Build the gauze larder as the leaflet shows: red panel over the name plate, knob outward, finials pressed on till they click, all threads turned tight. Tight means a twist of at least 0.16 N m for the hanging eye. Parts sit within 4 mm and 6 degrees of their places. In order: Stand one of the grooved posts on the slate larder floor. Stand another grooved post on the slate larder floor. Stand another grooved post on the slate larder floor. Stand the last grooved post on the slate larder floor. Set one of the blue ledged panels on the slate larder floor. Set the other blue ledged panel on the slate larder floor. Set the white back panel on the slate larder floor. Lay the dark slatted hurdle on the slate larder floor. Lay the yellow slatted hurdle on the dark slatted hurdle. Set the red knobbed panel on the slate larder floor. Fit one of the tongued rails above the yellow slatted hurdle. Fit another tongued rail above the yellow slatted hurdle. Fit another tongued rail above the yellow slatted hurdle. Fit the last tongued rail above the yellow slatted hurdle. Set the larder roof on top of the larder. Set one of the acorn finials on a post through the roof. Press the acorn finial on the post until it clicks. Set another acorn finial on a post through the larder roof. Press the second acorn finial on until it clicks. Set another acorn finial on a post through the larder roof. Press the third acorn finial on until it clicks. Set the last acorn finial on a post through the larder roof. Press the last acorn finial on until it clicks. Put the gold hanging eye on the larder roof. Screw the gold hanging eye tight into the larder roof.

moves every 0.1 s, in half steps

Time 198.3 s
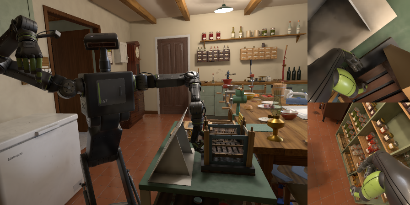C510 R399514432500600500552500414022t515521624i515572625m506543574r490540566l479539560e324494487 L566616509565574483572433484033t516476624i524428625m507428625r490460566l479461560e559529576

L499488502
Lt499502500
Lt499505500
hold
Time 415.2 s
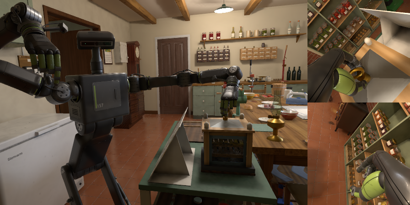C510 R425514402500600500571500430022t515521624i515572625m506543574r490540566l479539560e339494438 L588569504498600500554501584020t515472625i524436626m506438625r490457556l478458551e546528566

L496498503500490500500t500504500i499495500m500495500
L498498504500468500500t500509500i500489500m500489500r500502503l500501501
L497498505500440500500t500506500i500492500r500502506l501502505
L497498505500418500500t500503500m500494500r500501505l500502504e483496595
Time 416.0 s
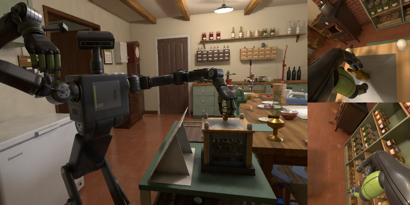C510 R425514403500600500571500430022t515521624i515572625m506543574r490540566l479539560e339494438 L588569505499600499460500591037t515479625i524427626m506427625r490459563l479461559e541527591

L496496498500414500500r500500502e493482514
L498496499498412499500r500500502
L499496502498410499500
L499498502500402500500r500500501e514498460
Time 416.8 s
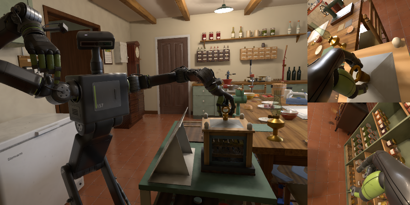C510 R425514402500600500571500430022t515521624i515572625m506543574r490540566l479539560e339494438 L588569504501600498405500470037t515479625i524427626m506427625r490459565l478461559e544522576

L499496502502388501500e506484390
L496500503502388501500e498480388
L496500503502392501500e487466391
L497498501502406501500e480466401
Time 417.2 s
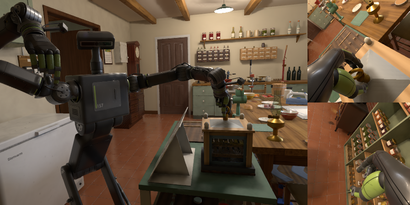C510 R425514402500600500571500430022t515521624i515572625m506543574r490540566l479539560e339494438 L588569504502600499454500411037t515479625i524427626m506427625r490459565l478461559e544517554

L497494501502428501500e480478422
L497494501500462500500
hold
hold
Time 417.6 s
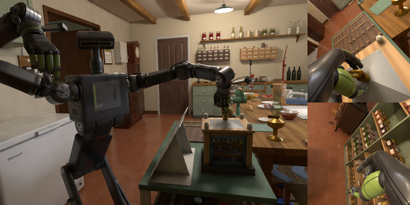C510 R425514402500600500571500430022t515521624i515572625m506543574r490540566l479539560e338494438 L588569504502600500478500403037t515479625i524427626m506427625r490459565l478461559e541514544

hold
hold
L499500502t500494500i500507500m500505500
L499500502500502500500
Li500507500m500505500
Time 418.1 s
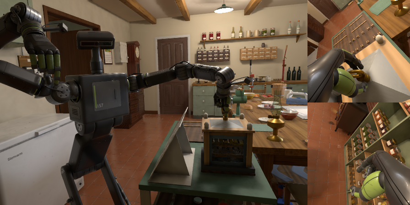C510 R425514402500600500571500430022t515521624i515572625m506543574r490540566l479539560e339494438 L588569504502600500477500403029t515475625i524432626m506431625r490459565l478461559e541515544

L499498502t500495500i500507500m500505500
L499498502500502500500t500495500i500507500m500505500
Lt500495500i500507499m500505500
Lt500501500i500502499m500505500
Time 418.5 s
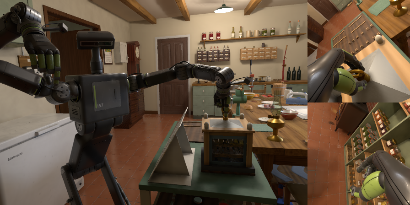C510 R425514402500600500571500430022t515521624i515572625m506543574r490540566l479539560e339494438 L588569504502600500476501403020t515472625i524438626m506436626r490459565l478461559e541515544

L499498502500506500500t500495498i499505498m500502499
L499498502500534500500t501488497i499507498m500504498r500500498l501500498
L499498502500564500500t501484495i499508498m499505497r500500497e505478555
L498498504498590499500l501500497
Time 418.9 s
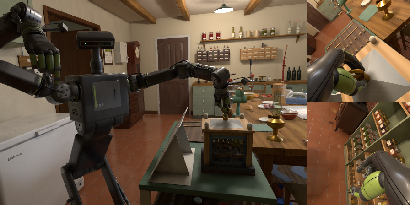C510 R425514402500600500571500430022t515521624i515572625m506543574r490540566l479539560e339494438 L588569504502600500460501408018t516471624i524439626m507437625r490459564l479461558e542512550

L498498504497604501500i498509498m500506498r500500497
L498498504499610502500t500485496i498509497m500507497r500500497l501500498e501496605
L499498502500612500500t500484496i498510497l500500498
L499500502500610500500r500500497l500500498
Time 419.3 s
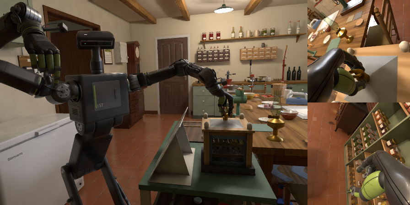C510 R425514402500600500571500430022t515521624i515572625m506543574r490540566l479539560e338494438 L588569504501600499407501462017t516470624i524439626m506437625r490459561l479461556e543511572

L498498504499610502500t500484495l500500498e487526597
L498498504499606502500
L498500504497600501500r500499498l500499498
L499500502497592501500
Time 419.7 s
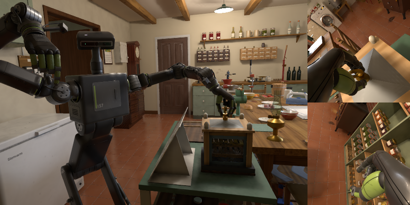C510 R425514403500600500571500430022t515521624i515572625m506543574r490540566l479539560e339494438 L588569504500600499412500548017t516470624i524439626m506437625r490459558l479460553e540517589

L499500502497584501500e494514524
L499498502499580502500r499499499l500499499
L499498502499580502500
L499498502498580499500e512528482
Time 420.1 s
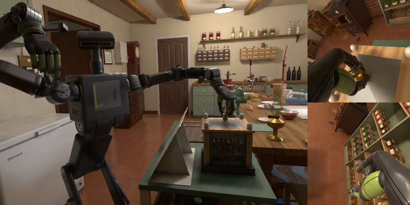C510 R425514402500600500571500430022t515521624i515572625m506543574r490540566l479539560e339494438 L588569504498600499455500589017t515470624i524439626m506437625r490458557l478459552e540521592

L499498502498582499500r500499499e520538463
L501498503500592500500
L499498502500600500500
L497498501500596500500
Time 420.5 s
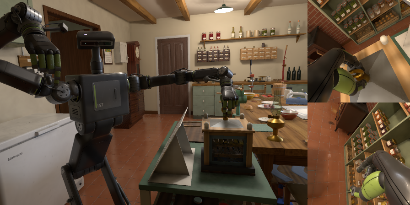C510 R425514403500600500571500430022t515521624i515572625m506543574r490540566l479539560e339494438 L588569504498600500519500598017t515470624i524439626m506437625r490457556l478459551e544526580

L497498501500580500500
L497496501500548500500
L496496503501518498500
L498496504501504498500
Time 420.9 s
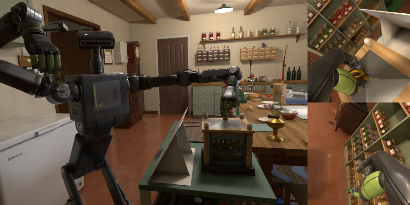C510 R425514402500600500571500430022t515521624i515572625m506543574r490540566l479539560e338494438 L588569504498600500554501584017t515470624i524440626m506437625r490457556l478459551e546527567

hold
hold
hold
hold
hold
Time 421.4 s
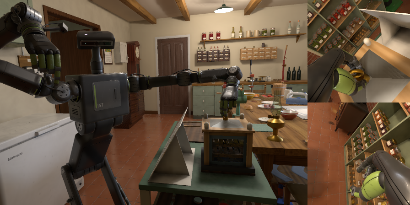C510 R425514402500600500571500430022t515521624i515572625m506543574r490540566l479539560e338494438 L588569504498600500555501584017t515470624i524440626m506437625r490457556l478459551e546527566

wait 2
Lt500492498i499505499m500503499
L497496501500498500500t500501500i500501500m500501500
L497496501500496500500t500502500i500498500m500498500
L497496501501488498500t500504500i500496500m500496500
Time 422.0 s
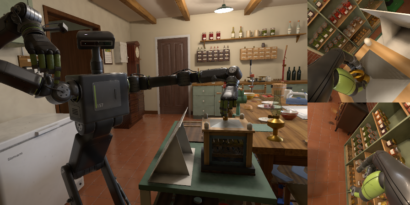C510 R425514402500600500571500430022t515521624i515572625m506543574r490540566l479539560e338494438 L588569504498600501553501585021t515473625i524438626m506436625r490457556l478459551e546527567

L499496502501464498500t500509500i500488499m500489500r500501502l500501502
L498498504500436500500i500488499m500492500r500503503l500501504
L498498504500416500500t500504500i499492499r500502506l500501503
L498498504498408499500i499498500r500501504l501501505
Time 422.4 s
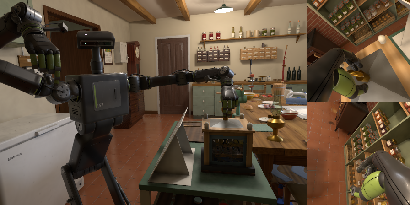C510 R425514402500600500571500430022t515521624i515572625m506543574r490540566l479539560e338494438 L588569504498600501515499599038t515480625i524427625m506427625r490460559l478460554e544527581

L497498501498408499500r500500503l501501504
L496500500498412499500r500500502l501501504e484488548
L496498498498416499500r500500502
L498496499500418500500r500500502
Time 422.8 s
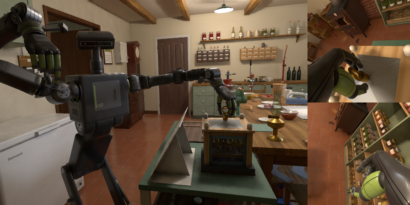C510 R425514402500600500571500430022t515521624i515572625m506543574r490540566l479539560e339494438 L588569504499600499446500584038t515480625i523427625m506427625r490460564l479461559e540525592

L498498499500418500500r500500502
L499498502500414500500r500500502
L499498502500404500500
L500496500500396500500
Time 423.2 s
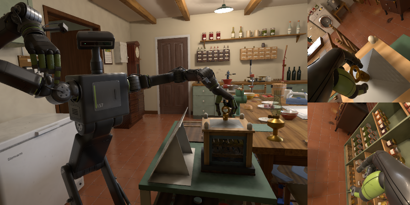C510 R425514403500600500571500430022t515521624i515572625m506543574r490540566l479539560e339494438 L588569504499600498405500533038t515480625i523427625m506427625r490460566l479461559e541523589

L500498500501390498500
L500498500503388499500e517476405
L499498502502386501500
L499496502502386501500
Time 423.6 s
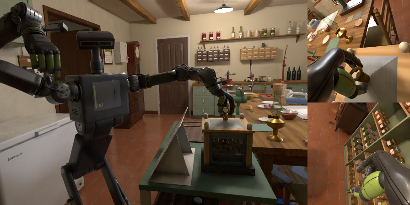C510 R425514402500600500571500430022t515521624i515572625m506543574r490540566l479539560e339494438 L588569504501600498412500453038t515480625i523427625m506427625r490460566l479461559e544520571

L496498503502388501500e499488391
L495500502502394501500e488472394
L496498503502404501500e481468399
L499496502502426501500e481482420
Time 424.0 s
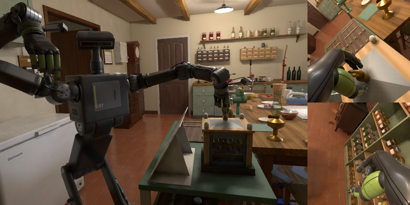C510 R425514402500600500571500430022t515521624i515572625m506543574r490540566l479539560e339494438 L588569504502600500467500406038t515480625i523427625m506427625r490460566l479461559e543515549

L499494502500460500500
hold
hold
hold
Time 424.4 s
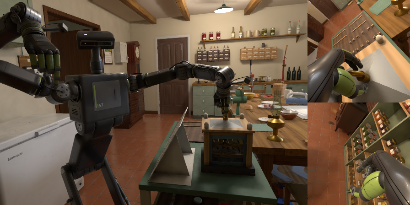C510 R425514402500600500571500430022t515521624i515572625m506543574r490540566l479539560e338494438 L588569504502600500477500403038t515480625i523427625m506427625r490460566l479461559e541514544

hold
hold
L499500502
hold
hold
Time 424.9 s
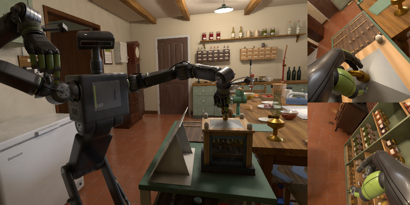C510 R425514402500600500571500430022t515521624i515572625m506543574r490540566l479539560e338494438 L588569504502600500477500403038t515480625i523427625m506427625r490460566l479461559e541515544

Lt500497500i500503500m500502500
Lt500494500i500505500m500505500
Li500505500
L498498504500502500500t500495500i500505500m500505500
Lt500495500i500505500m500505500
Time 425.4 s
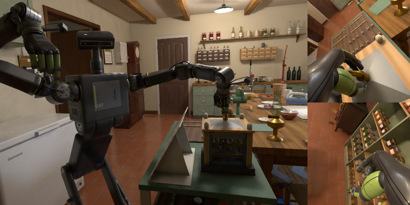C510 R425514402500600500571500430022t515521624i515572625m506543574r490540566l479539560e338494438 L588569504502600500476500403026t515474625i523433626m506432625r490460566l479461559e542515545

Lt500495500i500505500
L501498503500502500500t500495500i500506500m500505500
L501500503500508500500t500501500i500501500m500505500
L499500502500534500500m500505500
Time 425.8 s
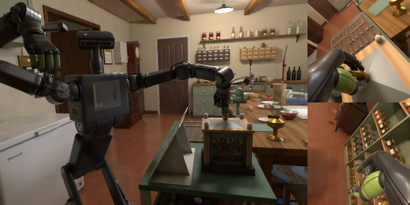C510 R425514402500600500571500430022t515521624i515572625m506543574r490540566l479539560e338494438 L588569504502600500474501404020t515472625i524436626m506438625r490460566l479461559e542514545

L499500502500564500500t500493498i500504499m500501499
L501498503500588500500t500486496i499507498m500501498r500499498l500499498e506482578
L501500503497604501500t500484496i499508498m500501499r500500497l501500497
L499500502497610501500t500487497m500503499l501500497e499492604
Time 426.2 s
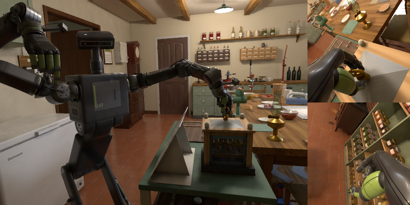C510 R425514402500600500571500430022t515521624i515572625m506543574r490540566l479539560e338494438 L588569504502600500430501428018t515470624i524437626m506438625r490460565l479461558e543512561

L499498502500610500500m500504499r500500497l501500498
L499500502500610500500i499508498r500500497l501500498
L499500502499612502500t501486496i499509497l500500498
L497500501499606502500t501485495m500505498r500500497l500500498e485528583
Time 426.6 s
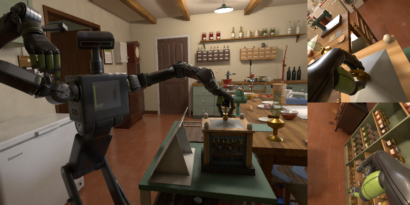C510 R425514402500600500571500430022t515521624i515572625m506543574r490540566l479539560e339494438 L588569504500600499401500513017t515470625i524437626m506438625r490460561l479461555e541515583

L497500501497600501500t501483495i498510497m500506498l500500498
L497500501497592501500r500499497l500499498
L499500502498584499500l500499498
L497500501500582500500
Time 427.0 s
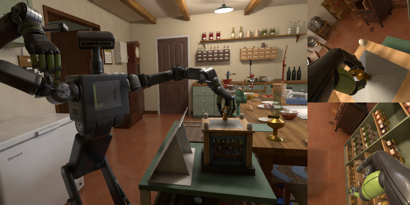C510 R425514403500600500571500430022t515521624i515572625m506543574r490540566l479539560e339494438 L588569504499600498431501572017t515469624i524437626m506438625r490459558l479460552e539520592

L497500501500580500500r499499499l500499499
L497498501500580500500
L497498501500584500500e518532462
L497498501500594500500t502484495r500498499l500499499
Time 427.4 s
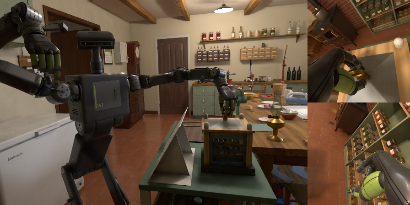C510 R425514403500600500571500430022t515521624i515572625m506543574r490540566l479539560e339494438 L588569504498600500483500599017t515469624i524437626m506438625r490459557l478459552e542525588

L497498501500600500500
L497498501500596500500
L496498500500580500500
L495498502500548500500
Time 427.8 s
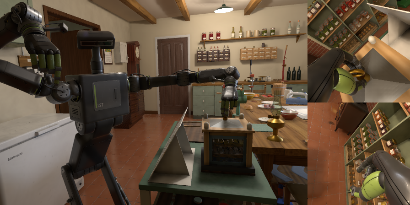C510 R425514402500600500571500430022t515521624i515572625m506543574r490540566l479539560e338494438 L588569504498600500548501588017t515470624i524437626m506439625r490457556l478458551e546528569

hold
hold
hold
hold
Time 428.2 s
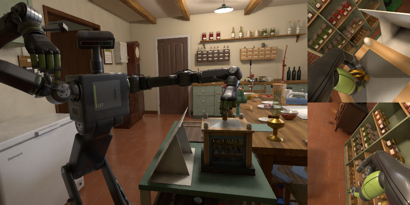C510 R425514403500600500571500430022t515521624i515572625m506543574r490540566l479539560e338494438 L588569504498600500555501584017t515470624i524437626m506439625r490457556l478458551e546528566

Lt501487497i498508498m500504498
L499496502501498498500t500496499i499503499m500501499
L499496502501494498500t500501500i500499500m500499500
L498498504500488500500t500503500i500497500m500497500
L498498504500464500500t500505500i500495500m500495500
